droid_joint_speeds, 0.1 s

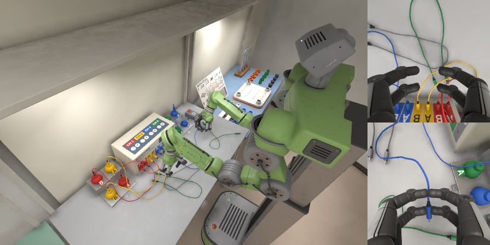R joints 3 -27 74 60 67 -124 58, 486 -120 75, 12 39 -91, 97 -23 3, 0, tips 19 -7 130, 18 6 130, -18 10 129, -18 -11 129. L joints 8 -33 87 56 56 -143 -42, 444 248 100, 0 0 -100, 0 100 0, 33, tips 18 25 131, 18 -25 130, -18 -25 130, -18 25 130. Torso joints 702. Base. Camera 81 693 977, 41 -61 -68, -82 -58 3

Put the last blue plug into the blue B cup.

[0.63, 0.03, -0.44, 0.20, 0.66, 1.14, -0.72, 1.00, 0.000, 0.000, 0.000, 0.000, 0.000, 0.000, 0.000, 0.000, 0.000, 0.000, 0.000, 0.000, 0.00, -0.01, 0.00, 0.01, 0.00, 0.00, 0.00, 0.74, 0.000, 0.000, 0.000, 0.000, 0.000, 0.000, 0.000, 0.000, 0.000, 0.000, 0.000, 0.000, 0.000, 0.000, 0.000, 0.00]
